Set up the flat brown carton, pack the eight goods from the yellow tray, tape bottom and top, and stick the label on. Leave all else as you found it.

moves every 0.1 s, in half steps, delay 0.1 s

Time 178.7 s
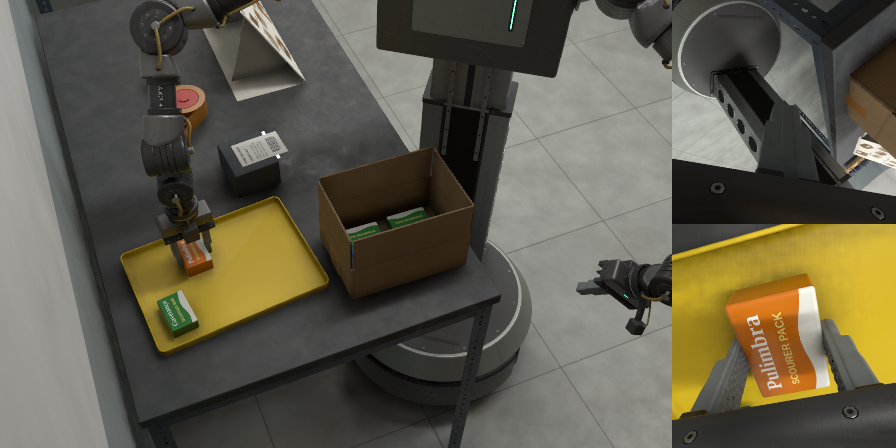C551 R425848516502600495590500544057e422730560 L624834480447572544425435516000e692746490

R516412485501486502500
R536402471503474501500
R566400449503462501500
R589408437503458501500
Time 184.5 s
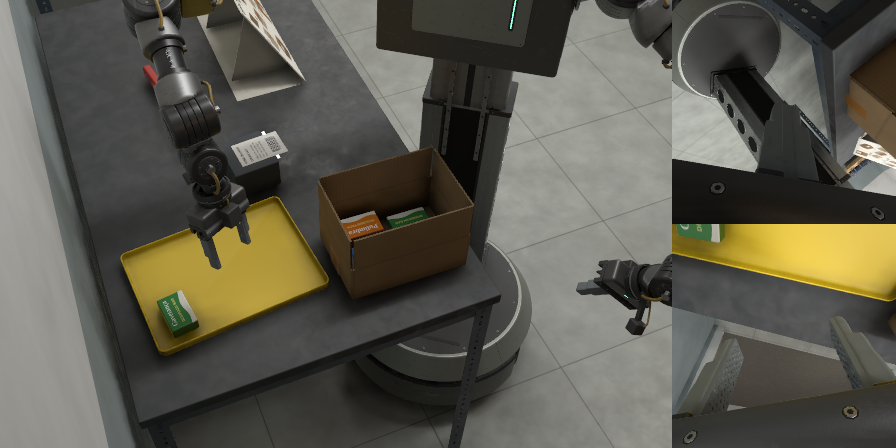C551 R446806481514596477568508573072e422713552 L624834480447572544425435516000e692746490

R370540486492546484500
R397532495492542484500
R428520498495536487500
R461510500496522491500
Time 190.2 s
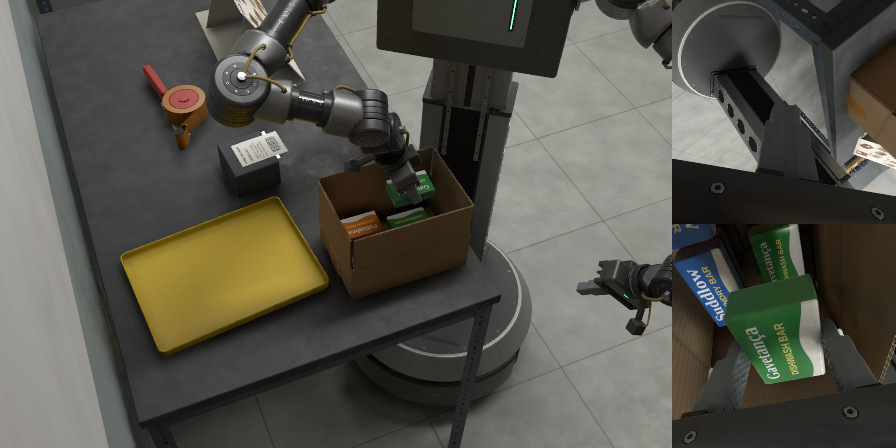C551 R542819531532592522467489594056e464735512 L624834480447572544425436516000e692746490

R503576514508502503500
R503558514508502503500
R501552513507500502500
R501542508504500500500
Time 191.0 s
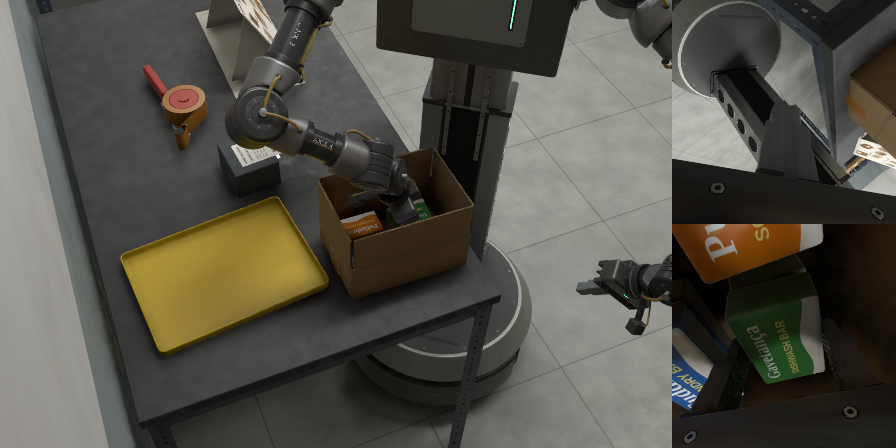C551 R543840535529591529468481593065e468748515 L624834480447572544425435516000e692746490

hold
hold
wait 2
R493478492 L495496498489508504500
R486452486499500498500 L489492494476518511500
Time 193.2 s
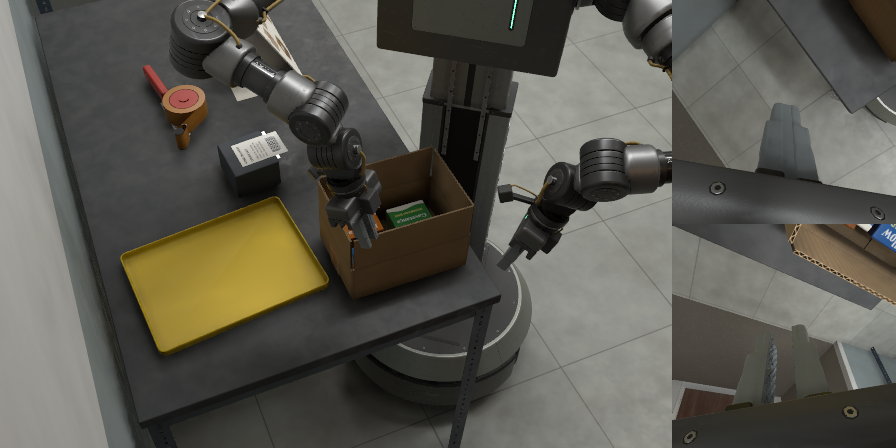C551 R516793476527595482555501584011e448707518 L578802472458591492550530581000e667734470

R444516389489560489500 L465476492461548483500e425458467
R462508418490548491500 L481486496472536487500e448456477
R482504458493530494500 L495492498484520493500
R495500482
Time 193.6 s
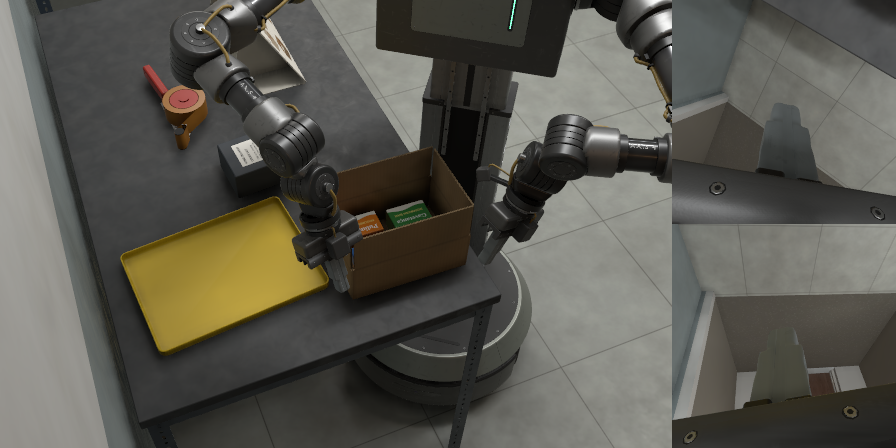C551 R504795452522591465585500553000e448712518 L570796470463591479577542548000e652725463

hold
hold
hold
hold
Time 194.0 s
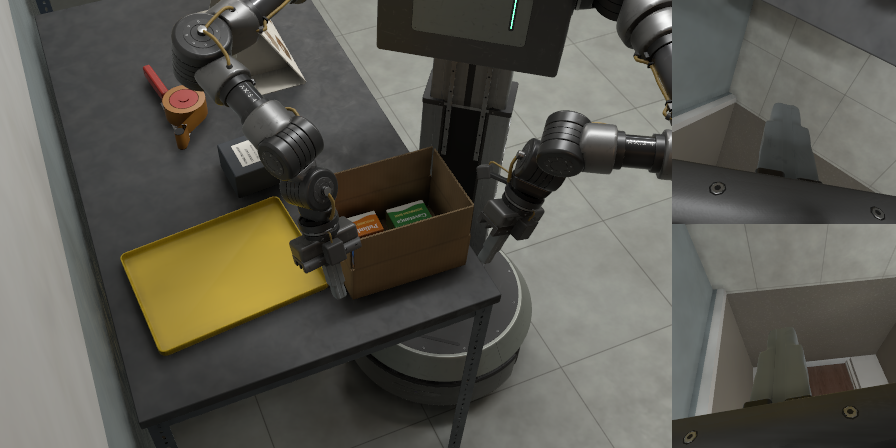C551 R504795451521591464586500551000e448713518 L570796470463591479578542546000e652725463

hold
B492500496
B480500489
B465501481
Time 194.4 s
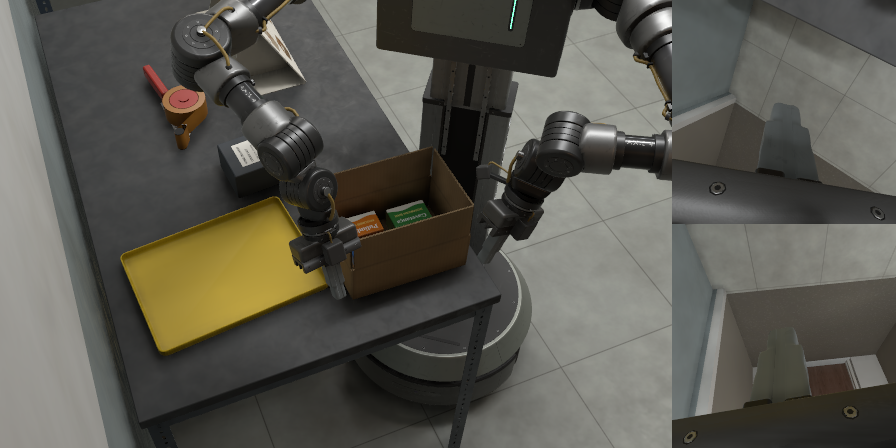C551 R504796452521591464586500551000e448713520 L570796471463591479578542546000e652725464

L501494513497500499500 B453501474
R499492513 B443502470
B438502468
B436502466
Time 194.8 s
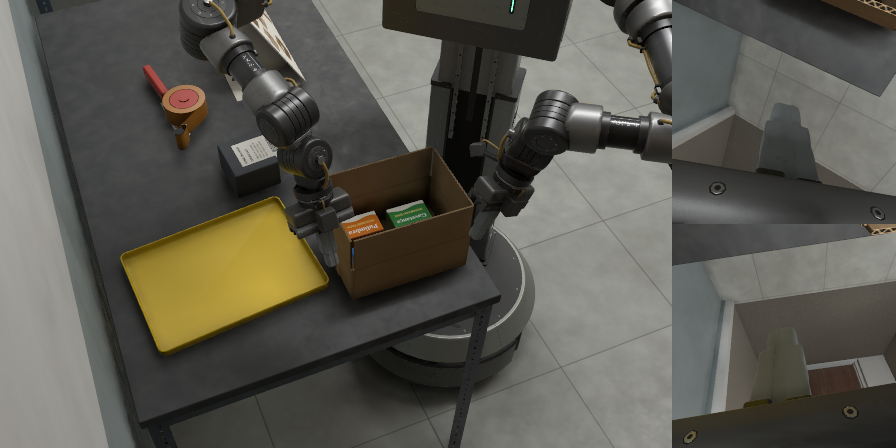C551 R500796479518591462590500544000e450713555 L567796492462591482582542540000e647725480

B440502469
B446501471
B456501478
B469501484
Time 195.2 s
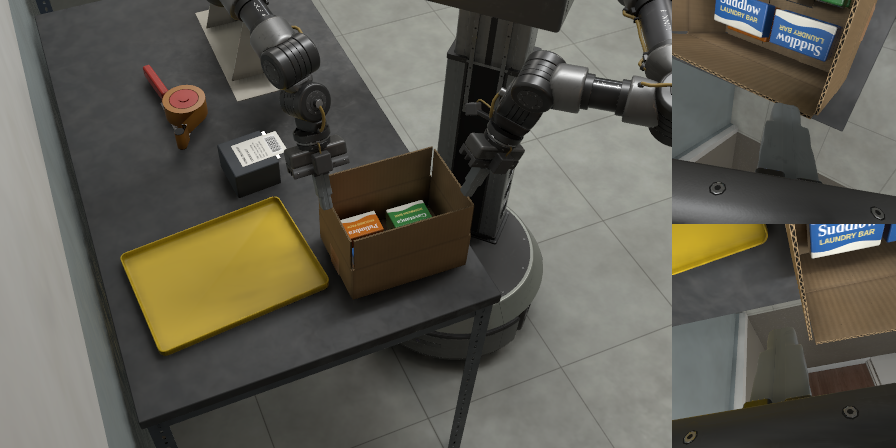C551 R499795509515591460593500536000e455713587 L567796516461591485585542532000e645725496

R500504494 B483500491
hold
hold
hold
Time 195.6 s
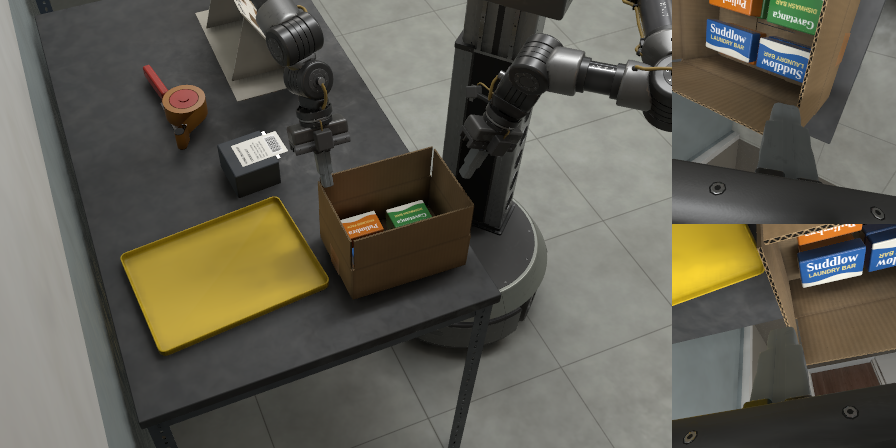C551 R499795517514590460594500533000e457713592 L567796523460591486585542530000e645725499

hold
hold
hold
hold
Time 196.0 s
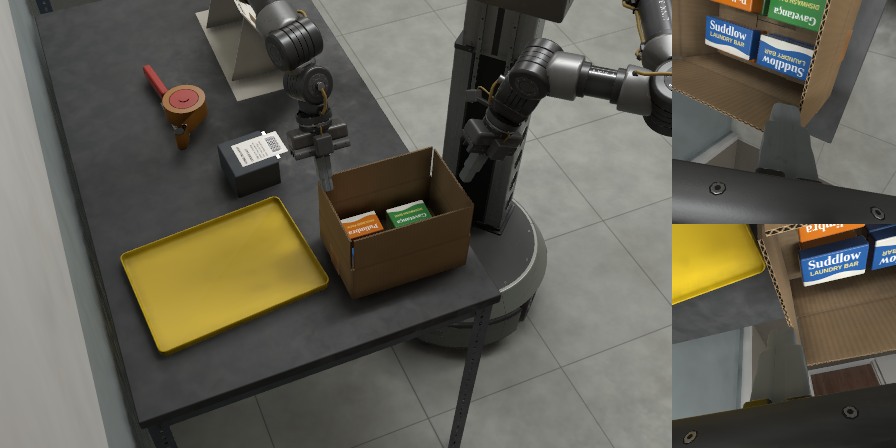C551 R499795516514591460594500534000e457713592 L567796522460591486585542530000e645725499

hold
hold
hold
R500514506 L501514504
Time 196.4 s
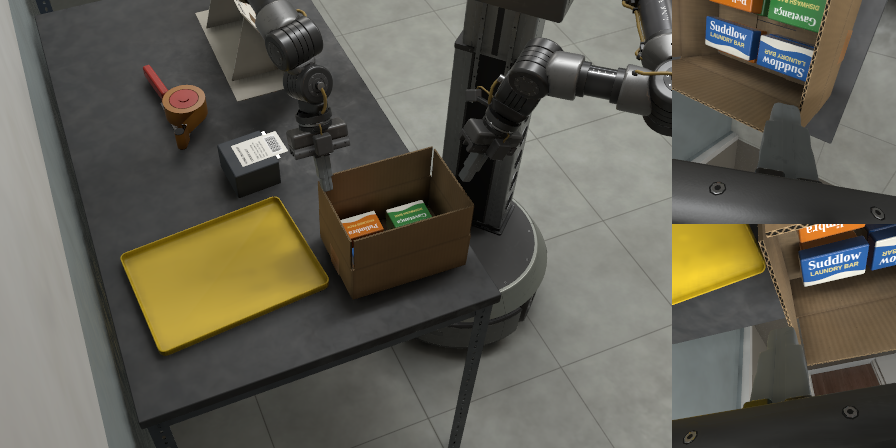C551 R499796516514591460594500534000e457713592 L567796522460591486586542530000e645725499

R502530510 L504532505
R502544510 L503544503
R501542504 L503544501
R501534502 L501534502
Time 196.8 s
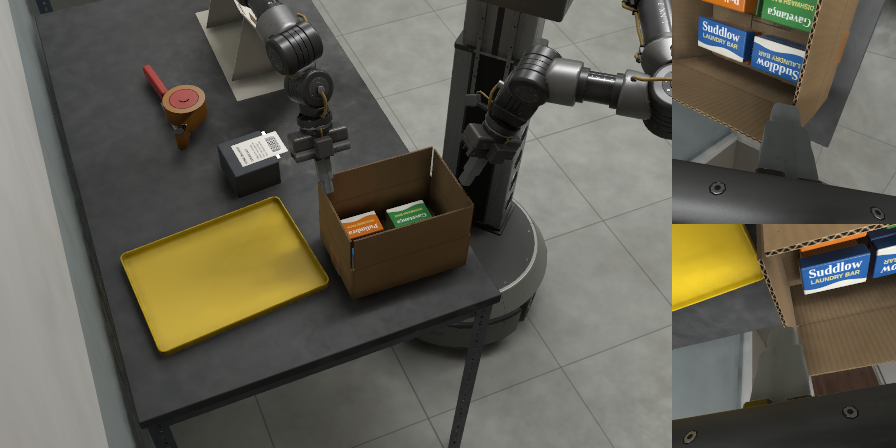C551 R499801517514591460594500533000e457717593 L567802522461591486586542530000e646731500

R501522502 L501524502
R508510505502502499500 L491512499
R516512509505502502500 L483510496
R526514511510500503500 L469514491502502499500
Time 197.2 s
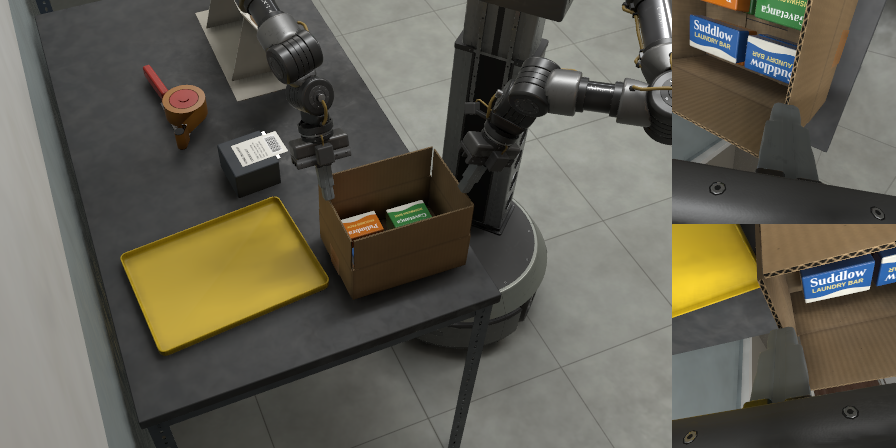C551 R500804518514591460594500533000e458719592 L567805522460590485585543530000e646733501

R532516516512498504500 L460518485
R540522519514500503500 L453524484
R544528519517500504500 L453532484
R544536519517500506500 L453540484
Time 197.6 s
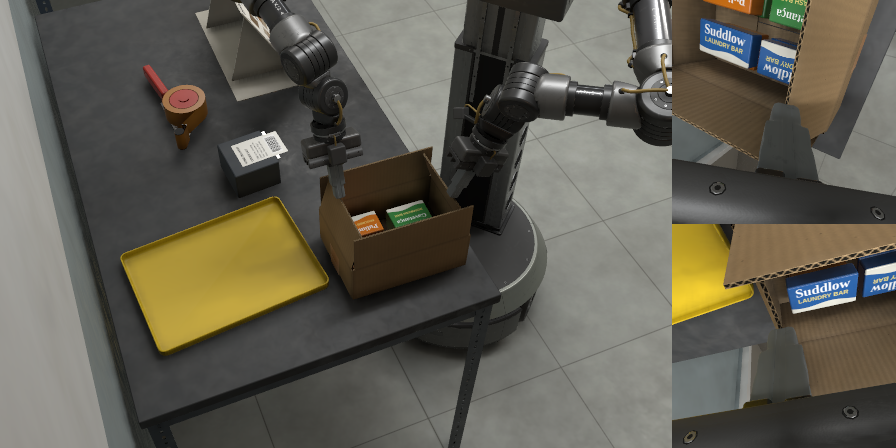C551 R507806520512593466594500533000e463719586 L559807519460590485585543530000e640735501

R541540518517500506500 L457548484
R536546516517500506500 L462550485
R531550514517500506500 L467554487
R524554512517500506500 L473554491
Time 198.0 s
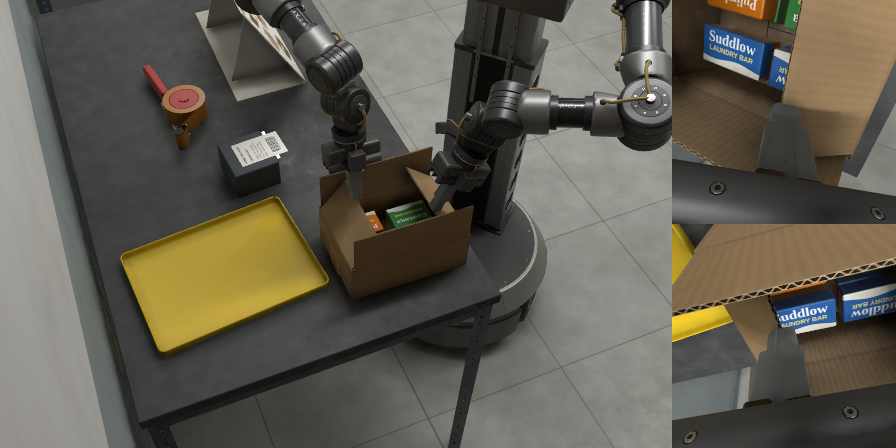C551 R514811523509597475594500533000e469721581 L552814517460591486586542530000e636739503

R519556510516500507520 L480554493
R516554509515500505500 L488550496e492526512
R519552510513500506535 L493546498e495522510
R521544511510500505500 L498540501e498516507
